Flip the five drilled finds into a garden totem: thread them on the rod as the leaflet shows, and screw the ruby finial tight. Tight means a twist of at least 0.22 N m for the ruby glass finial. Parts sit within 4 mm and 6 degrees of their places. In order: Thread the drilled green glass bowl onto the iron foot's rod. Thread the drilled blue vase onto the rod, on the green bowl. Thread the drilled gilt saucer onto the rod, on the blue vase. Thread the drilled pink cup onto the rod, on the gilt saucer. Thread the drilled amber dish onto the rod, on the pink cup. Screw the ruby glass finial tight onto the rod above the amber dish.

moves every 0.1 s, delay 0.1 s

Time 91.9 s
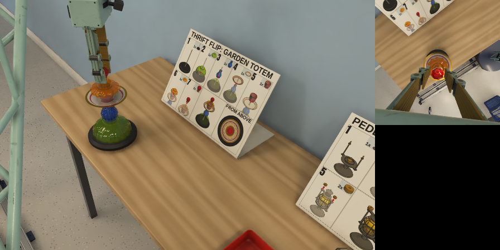C540 R435637476500600500502500400050e443477385

R500500500500460500500
R500500500500460500500
R500500500500461500500
R500500500500460500500
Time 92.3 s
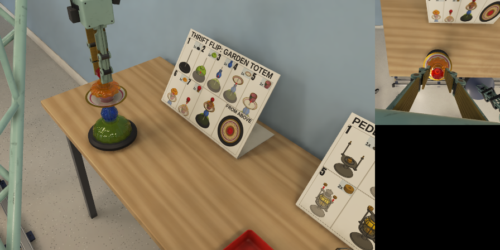C540 R434637476500600500560500420050e443478385

R500500500500460500500
R500500500500460500500
R500500500500461500500
R500500500500472500500
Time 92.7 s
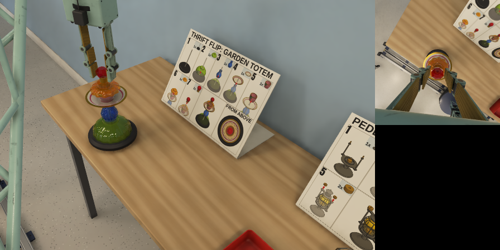C540 R434637476500600500595500469050e443478385

hold
hold
R500500500500500500460
R500500500500500500460
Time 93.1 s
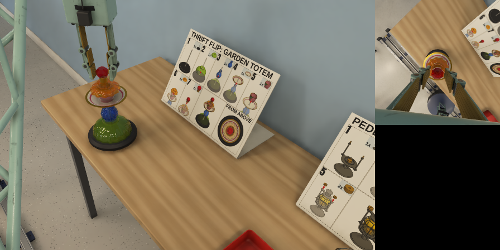C540 R434637476500600500599500486050e442478385

R500500500500501500460
R500500500500500500460
R500500500500500500490
R500500500500500500490
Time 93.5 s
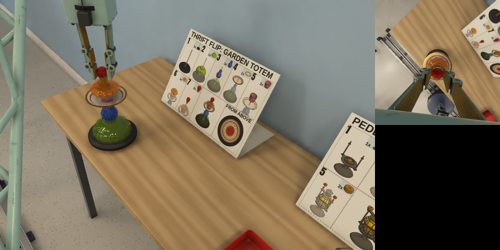C540 R434637476500600500599500486038e442478385

R500500500500500500490
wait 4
R500500500500518500500
R500500500500535500500
R500501500500540500500
R500501500500540500500
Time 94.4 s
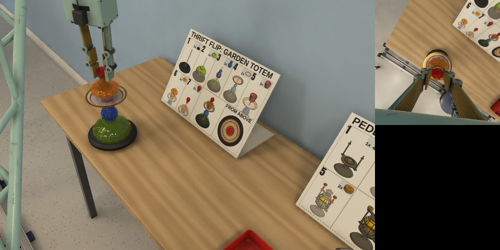C540 R434637476500600500589500454038e442478385

R500501500500540500500
R500501500500540500500
R500501500500540500500
R500501500500540500500
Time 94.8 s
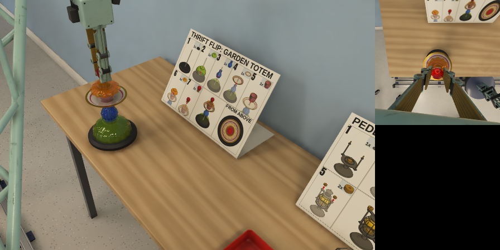C540 R434637476500600500545500411038e443478385

R500501500500540500500
R500501500500540500500
R500501500500540500500
R500501500500540500500
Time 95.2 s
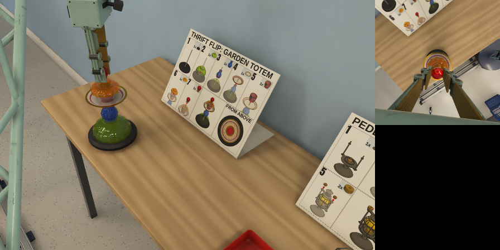C540 R434637476500600500485500401038e443478385

R500501500500540500500
R500501500500540500500
R500501500500540500500
R500501500500540500500
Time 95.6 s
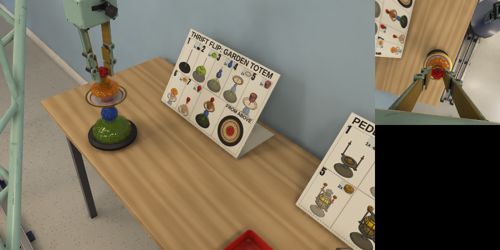C540 R434637476500600500430500429038e443478385

R500501500500540500500
R500501500500540500500
R500501500500540500500
R500501500500540500500
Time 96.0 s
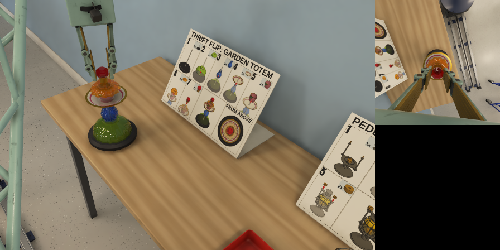C540 R434637476500600500401500483038e443478385

R500501500500540500500
R500501500500540500500
R500501500500540500500
R500501500500540500500
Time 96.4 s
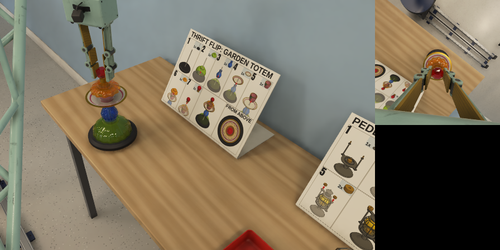C540 R434637476500600500410500544038e443477385

R500501500500540500500
R500501500500540500500
R500501500500540500500
R500501500500540500500
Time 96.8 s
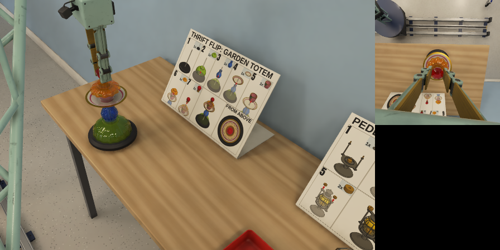C540 R434637476500600500453500588038e442478385

R500501500500540500500
R500501500500540500500
R500501500500540500500
R500501500500540500500
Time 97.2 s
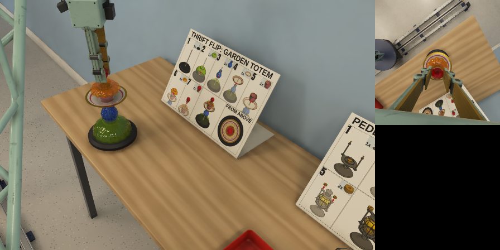C540 R434637476500600500513500599038e442478385

R500501500500540500500
R500501500500540500500
R500501500500540500500
R500501500500540500500
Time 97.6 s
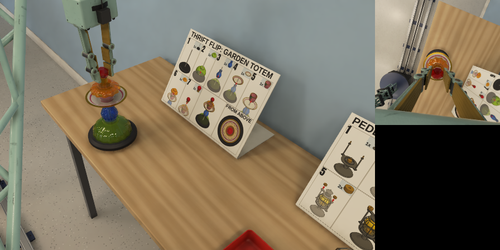C540 R434637476500600500568500573038e442478385

R500501500500540500500
R500501500500530500500
R500501500500513500500
hold
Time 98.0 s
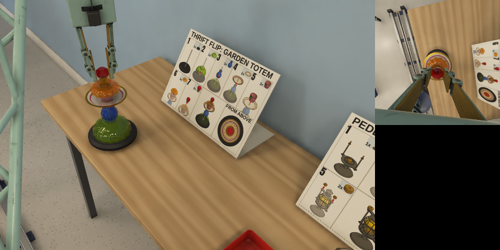C540 R434637476500600500595500531038e442478385

hold
R500501500500499500514
R500501500500499500512
hold
hold
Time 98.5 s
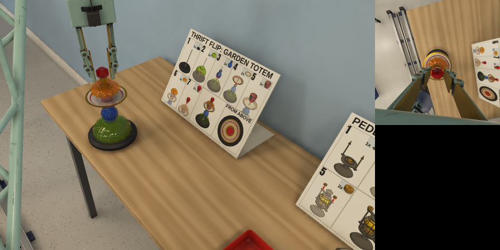C540 R434637476500600500595500531051e442478385

R500499500500496500500
R500499500500481500500
R500499500500466500500
R500500501500460500500
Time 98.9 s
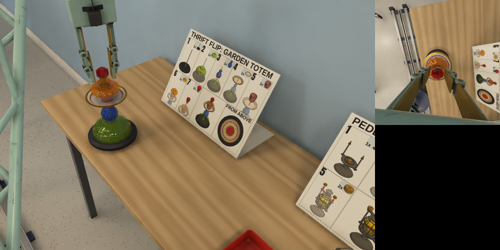C540 R434637476500600500590500543050e442478385

R500500501500460500500
R500500500500460500500
R500500499500460500500
R500500500500460500500
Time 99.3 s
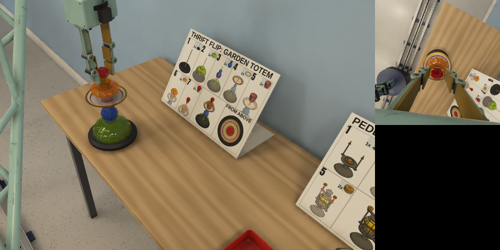C540 R434637476500600500549500587050e442478385

R500500500500460500500
R500500500500460500500
R500500500500460500500
R500500500500460500500
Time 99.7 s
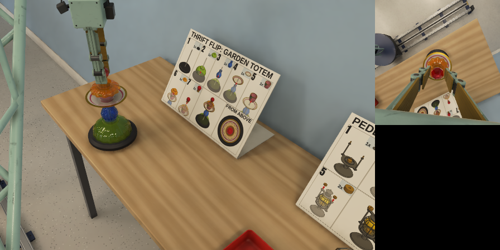C540 R434637476500600500489500599050e442478385

R500500500499460500500
R500500500499460500500
R500500500500460500500
R500500500500460500500
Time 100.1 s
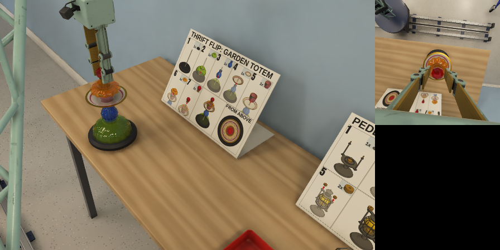C540 R434637476500600500433500574050e442478385

R500500500500460500500
R500501501500460500500
R501500500500460500500
R500500500500460500500
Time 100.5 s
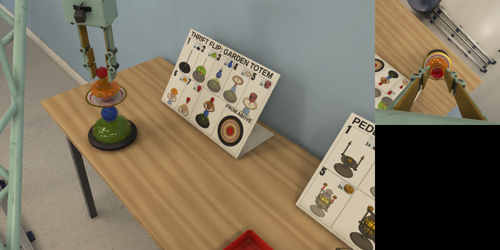C540 R434637476500600500402500521050e442478385

R500500500500460500500
R500500500500460500500
R500500500500460500500
R500500500500460500500
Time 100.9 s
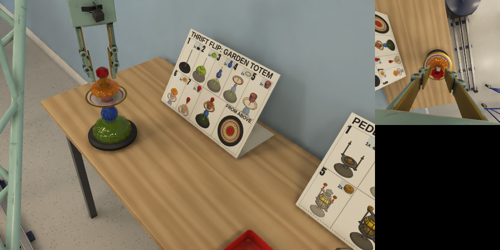C540 R434637476500600500409500460050e442478385

R500500500500460500500
R500500500500460500500
R500500500500460500500
R500500500500460500500
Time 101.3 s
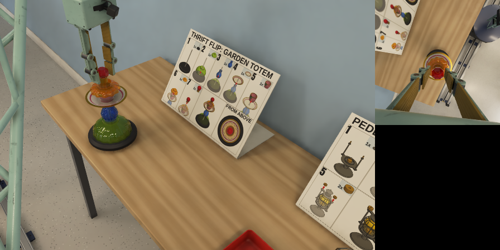C540 R434637476500600500449500414050e442478385

R500500500500460500500
R500500500500460500500
R500500500500460500500
R500500500500460500500
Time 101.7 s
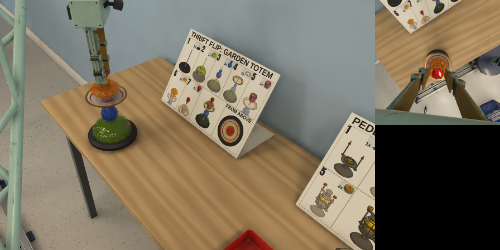C540 R434637476500600500509500400050e442478385

R500500500500460500500
R500500500500460500500
R500500500500460500500
R500500500500460500500
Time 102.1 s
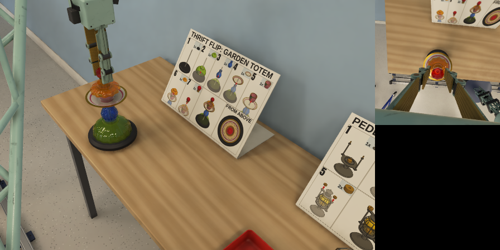C540 R434637476500600500566500425050e442478385

R500500500500460500500
R500500500500461500500
R500500500500473500500
R500500500500489500500
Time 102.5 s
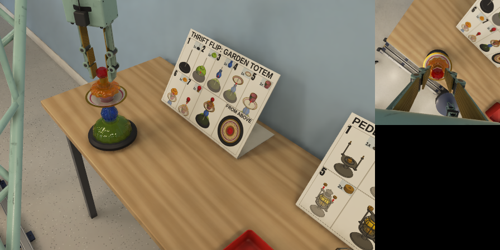C540 R434637476500600500597500477050e442478385

hold
R500500500500501500460
R500500500500501500460
R500500500500500500460
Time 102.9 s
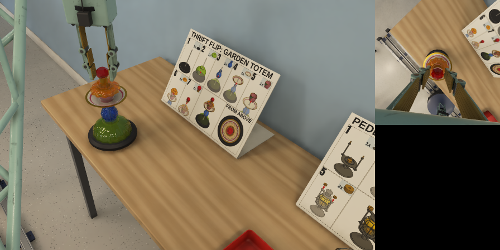C540 R434637476500600500599500486050e442478385

R500500500500500500460
hold
hold
R500500500500517500500
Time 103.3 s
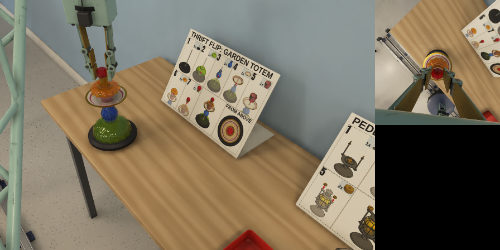C540 R434637476500600500599500486038e442478385

R500500500500535500500
R500500500500540500500
R500500500500540500500
R500500500500540500500
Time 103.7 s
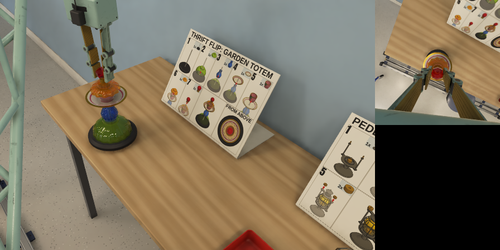C540 R434637476500600500580500441038e442478385

R500500500500540500500
R500500500500540500500
R500500500500540500500
R500500500500540500500
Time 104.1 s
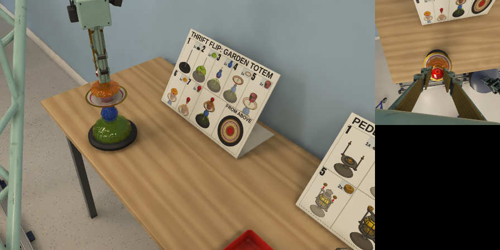C540 R435637476500600500531500405038e442478385

R500500500500540500500
R500500500500540500500
R500500500500540500500
R500500500500540500500
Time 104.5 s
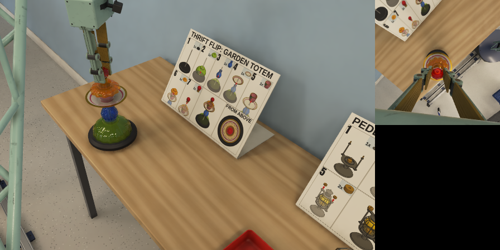C540 R435637476500600500470500405038e443478385

R500500501500540500500
R500500501500540500500
R500500501500541500500
R500500501500540500500
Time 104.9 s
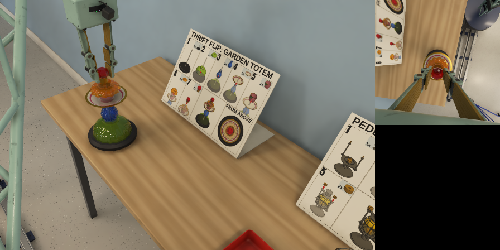C540 R434637476500600500420500440038e443478385

R500500501500540500500
R500500501500540500500
R500500501500540500500
R500500501500540500500
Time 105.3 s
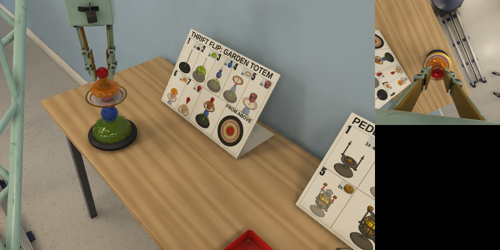C540 R434637476500600500400500499038e443478385

R500500501500540500500
R500500501500540500500
R500500501500540500500
R500500501500540500500
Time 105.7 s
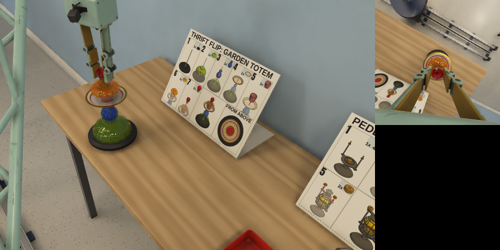C540 R434637476500600500418500557038e443478385

R501500501500540500500
R501500501500540500500
R501500501500540500500
R500500501500540500500
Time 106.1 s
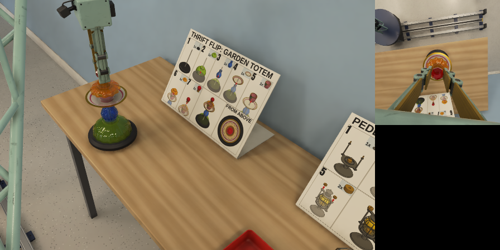C540 R434637476500600500467500594038e443478385

R501500500500540500500
R501500500500540500500
R501500500500540500500
R501500500500540500500
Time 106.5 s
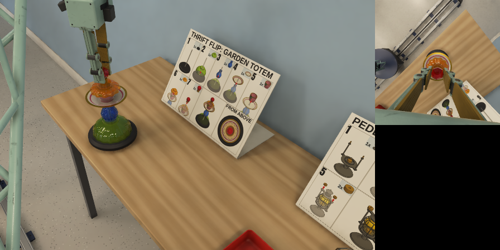C540 R434638476500600500528500596038e442478385

R501500500500540500500
R501500500500540500500
R501500500500540500500
R501500500500540500500
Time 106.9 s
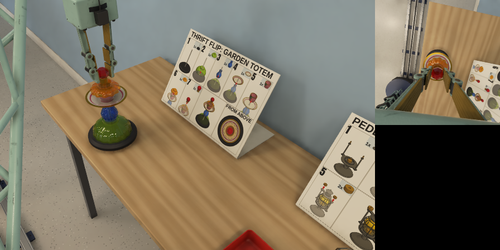C540 R434638476500600500579500561038e442478385

R500500500500529500500
R500500500500513500500
hold
hold
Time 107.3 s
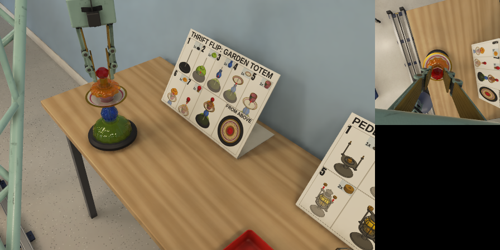C540 R434638476500600500595500531038e442478385

R501500500500500500514
R501500500500500500512
hold
hold
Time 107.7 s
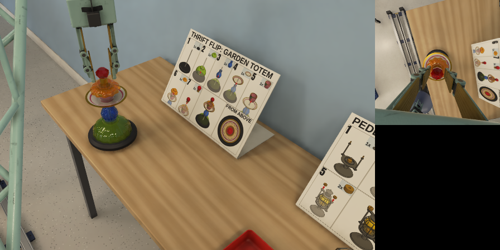C540 R435638476500600500595500531052e443478385

R499500500500496500500
R499500500500481500500
R500500500500466500500
R500500500500460500500
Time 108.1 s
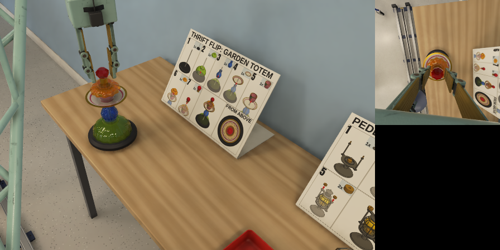C540 R434638476500600500587500549050e442478385

R500500500500460500500
R500500500500460500500
R500500500500460500500
R500500500500460500500
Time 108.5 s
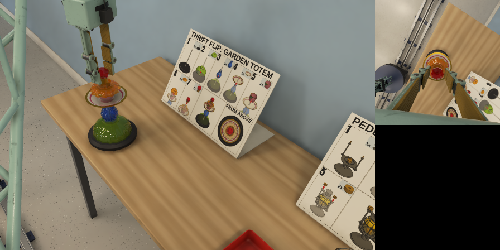C540 R434638476500600500542500591050e442478385

R500500500500460500500
R500500500500460500500
R500500500500460500500
R500500500500460500500
